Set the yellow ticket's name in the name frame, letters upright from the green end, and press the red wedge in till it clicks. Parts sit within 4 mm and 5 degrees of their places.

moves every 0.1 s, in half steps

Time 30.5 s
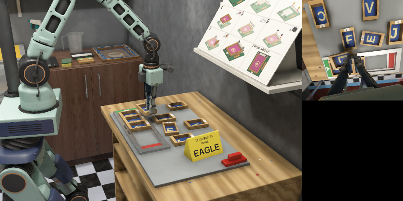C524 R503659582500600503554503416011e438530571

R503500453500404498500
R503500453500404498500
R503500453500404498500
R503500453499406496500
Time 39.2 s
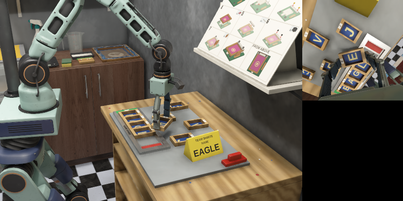C524 R512660557501600501450502413089e445534571

R447502447500588502500
R450506453500582502500
R462514465500562502500
R475520474498542500500
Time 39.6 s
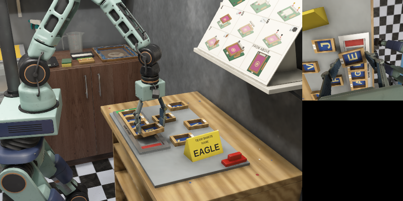C524 R501661547501600502410502456089e441532570

R487520486498522500500
R495516497e510508508
R500508500e508506509
hold
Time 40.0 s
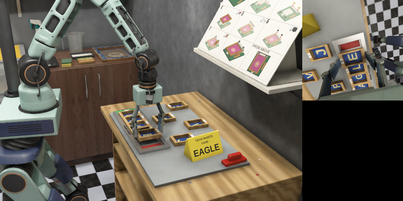C524 R500665545501600501406502465089e443533572

R500500500500500500500
hold
hold
hold
R498504500
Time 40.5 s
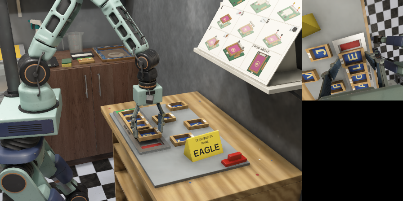C524 R500665545501600501406502465089e443533572

R498508502
R498514502
R500516502
R500516502
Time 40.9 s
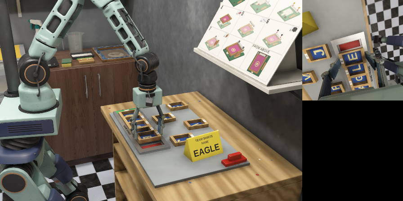C524 R500667546501600501406501465089e445534572

R500514502
R498510502
R498508502
R498506500
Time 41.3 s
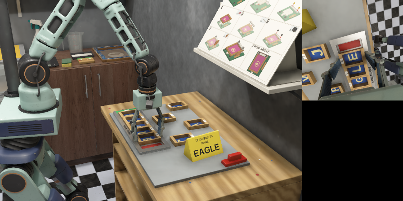C524 R500670546501600501406502465089e446535572

R500506500
hold
hold
R500502500500500500510
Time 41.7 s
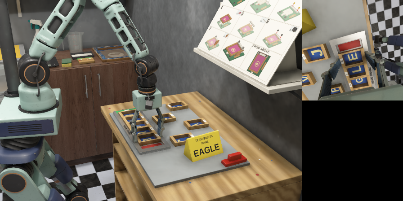C524 R499670546502600501406502465089e446535572

R500502500500500500507
hold
hold
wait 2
R500480500
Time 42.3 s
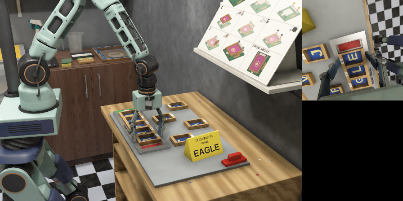C524 R499670546501600501406502465096e446535572

R500460500
R502440500
R502430500500500502471
R506434497
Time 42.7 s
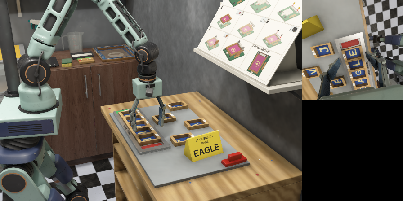C524 R500657546501600501406502465091e439530572

R514448489500500500500
R537470470499500496500
R563488447501500494500
R583500425501498494500
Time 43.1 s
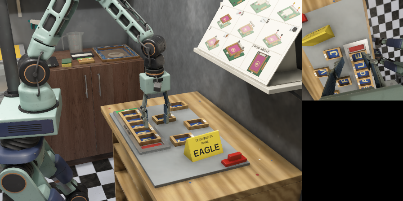C524 R507651540504600501406504465067e440530569

R594502410500498490500
R600502407500498488500
R603502410502500487500
R608502418502500487500
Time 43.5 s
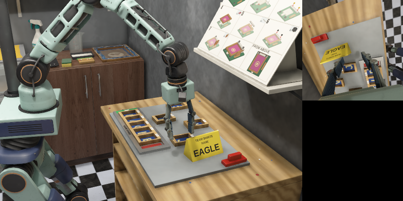C524 R531651518511599502407511464067e455541560

R614502425500498488500
R623500443500498488500
R630502464500500488500
R629506485500500488500
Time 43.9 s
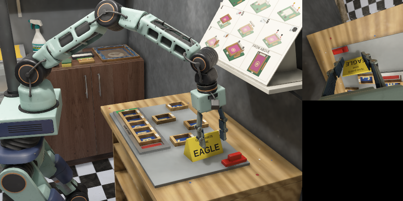C524 R557651507518598502409517463067e470558549

R617514505500498488500
R586526514500498490500
R553536512500500492500
R526534507
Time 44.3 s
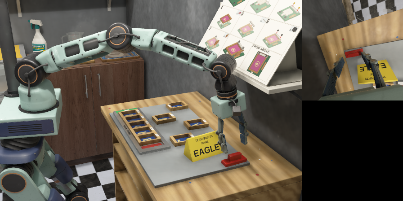C524 R573657509522597503410522462067e478575543

R511524506
R503512504
hold
hold
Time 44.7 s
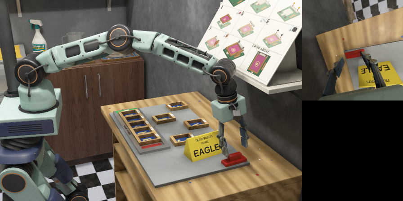C524 R574660510523597503410523462067e479577543

hold
R500508500
R500516500500498502500
R500522502
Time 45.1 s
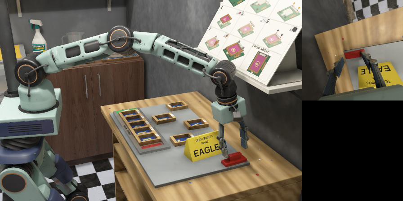C524 R574662510523597503410522461067e479578543

R500524500498498502500
R498522502
R500518500
R500512500
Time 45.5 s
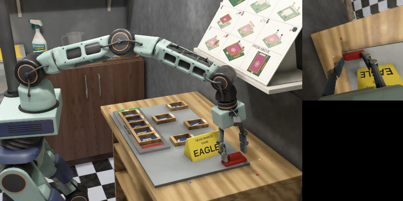C524 R574666510522598503411521461067e480580543

R500506500
hold
R500504500500500500475
hold
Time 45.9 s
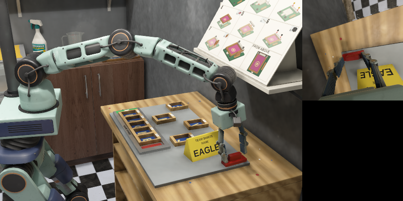C524 R574666510522598503411521461064e480581543

hold
hold
hold
hold
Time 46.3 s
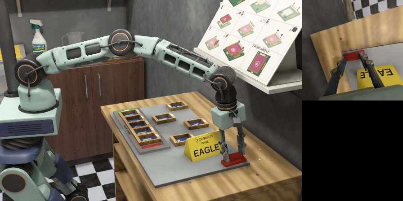C524 R574666510522598503411521461051e480581543

hold
hold
R500488500
R500470500
R500450500
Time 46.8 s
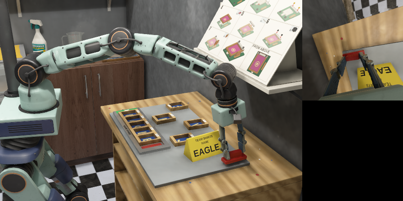C524 R574662510522598503411521461051e479579543

R494446499
R471460498e485452519
R444480495
R413492484500502502500
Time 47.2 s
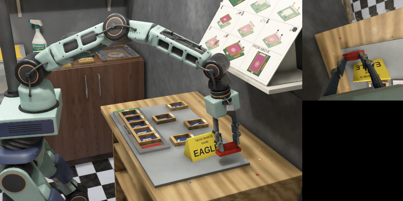C524 R565655509523597503411522461051e476569546

R389496475500502502500
R378498469500502502500
R376500469
R373502474501502504500
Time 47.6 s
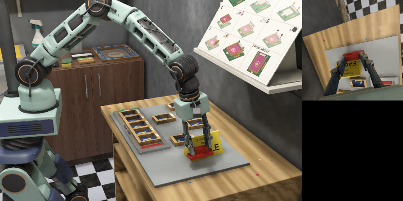C524 R539655502523597503410522462051e463549548

R375500488
R376500512500502502500
R386500541
R404500574501502504500
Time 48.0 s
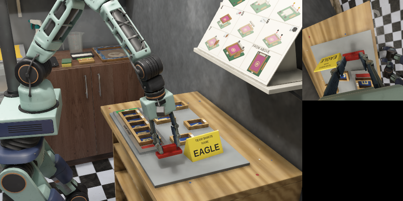C524 R514655507523597502410523463051e447535550

R425500596
R448502608499502504500
R466506607500502502500
R480514585
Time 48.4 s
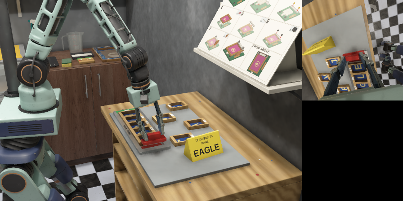C524 R503656530522597502409521465051e435527559

R489522559
R496522529
R500516510
hold
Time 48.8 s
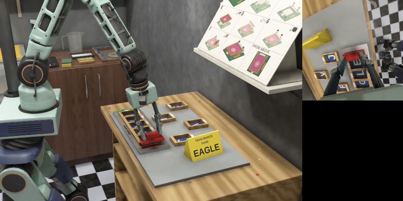C524 R502660535522598502409521465051e435527561

hold
R500500500
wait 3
R500504500
R500510502498500498500
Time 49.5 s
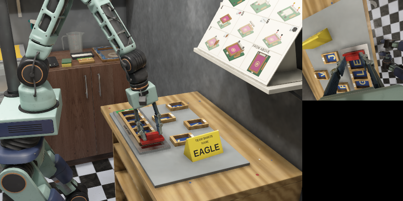C524 R503660535522598502409521465051e435527561

R498514502
R498516502
R498514500
R498510500
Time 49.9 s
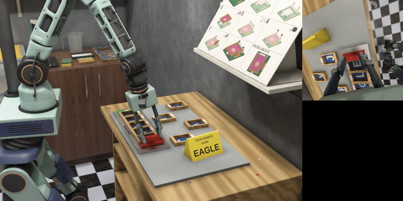C524 R502664536522597501409521465051e437528561

R500510502
R500510500
R500510500
R500508500
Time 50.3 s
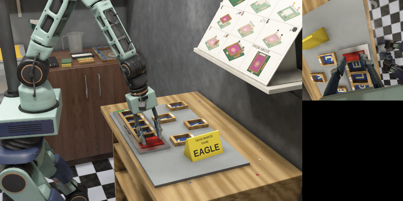C524 R502666536523597501409522465051e439529560

R500506500
hold
hold
R500512500e509506506
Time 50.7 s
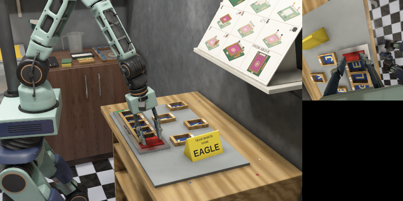C524 R502666536523597502409522465051e439529560

R500518500
R500524500
R500530500
hold
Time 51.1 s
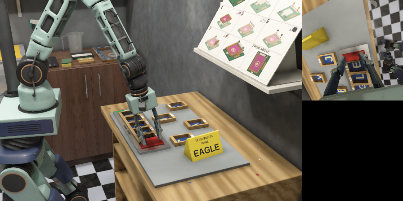C524 R503666536522598501409521465051e440530561

hold
R500520500
R500510500
R500504500500500498500
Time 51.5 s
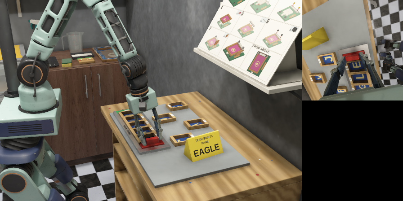C524 R503666536522598501409521465051e440530562

R500498500
R500496500
hold
hold
R500496500500500498511
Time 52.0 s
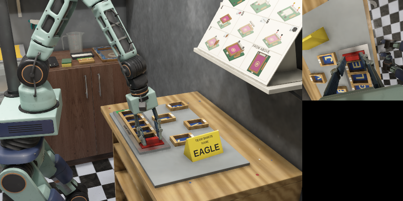C524 R503666536522598501409521465051e439529562

hold
hold
hold
R500494500500500500538
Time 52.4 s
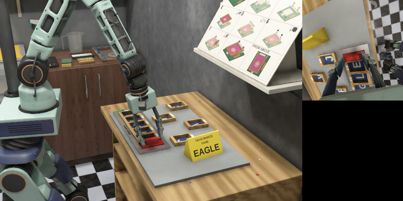C524 R503665536522597501409521465063e439529562

R500480500
R500456500500500502500
R500428500500500508500
R500414502499500516500
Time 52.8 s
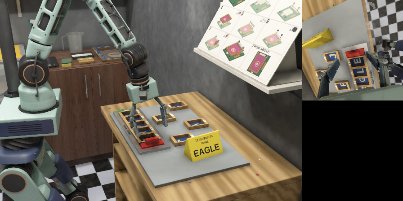C524 R502656536520598501408519465100e433526564

R500414500499500525500
R500432498497500527500
R500458498498502523500
R498480498499502516500
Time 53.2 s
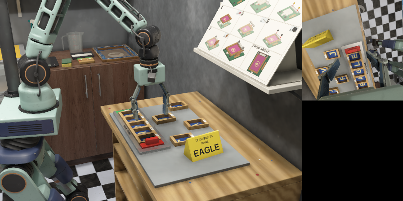C524 R502641536502600500406502466100e432526567

hold
R500500500
hold
hold
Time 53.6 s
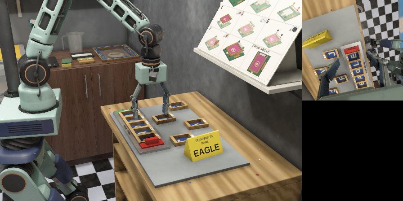C524 R502641536500600500406500466100e433527567

hold
hold
hold
hold
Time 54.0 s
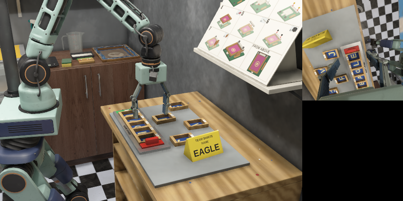C524 R502641536500600500406500465100e433527567

done
